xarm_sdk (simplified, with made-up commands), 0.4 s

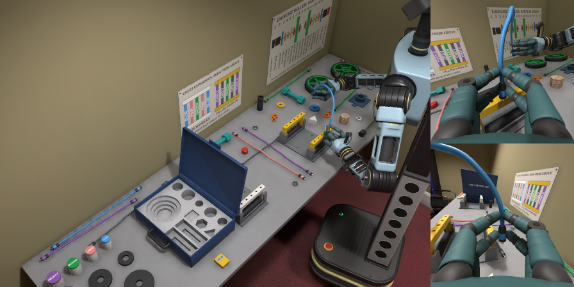R 429 -201 189, 55 83 1, 82 -55 15, 1, tips 19 -9 132, 19 9 132, -19 12 130, -19 -12 130. L 290 8 159, 73 -68 5, -66 -73 -17, 1, tips 19 6 132, 19 -11 132, -19 -11 131, -19 12 130. Base. Camera 57 1539 1447, 35 -64 -68, -88 -47 0
right.set_servo_cartesian([428.5, -200.8, 188.6, 84.6, -81.1, 151.6])
right.set_gripper_position(11)
right.move_thumb(18.6, -9.1, 131.7)
right.move_index(18.6, 8.5, 131.7)
right.move_middle(-18.6, 12.0, 130.4)
right.move_ring(-18.6, -11.9, 129.9)
left.set_servo_cartesian([290.1, 7.9, 159.3, -73.2, -79.6, -149.3])
left.set_gripper_position(5)
left.move_thumb(18.6, 6.4, 131.9)
left.move_index(18.6, -10.6, 132.0)
left.move_middle(-18.6, -11.4, 130.6)
left.move_ring(-18.6, 12.4, 130.4)
base.move(0.0, 0.0, 0.0)

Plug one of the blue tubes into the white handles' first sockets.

right.set_servo_cartesian([428.8, -201.1, 188.4, 84.4, -81.0, 151.8])
right.set_gripper_position(0)
right.move_thumb(18.5, 19.7, 113.4)
right.move_index(18.6, -30.2, 101.7)
right.move_middle(-18.6, -24.4, 105.1)
right.move_ring(-18.6, 23.3, 105.6)
left.set_servo_cartesian([290.3, 7.6, 159.2, -73.4, -79.6, -149.1])
left.set_gripper_position(0)
left.move_thumb(18.5, -22.2, 112.8)
left.move_index(18.6, 29.6, 102.0)
left.move_middle(-18.6, 25.4, 104.9)
left.move_ring(-18.6, -24.0, 105.6)
base.move(4.5, 8.1, 1.3)
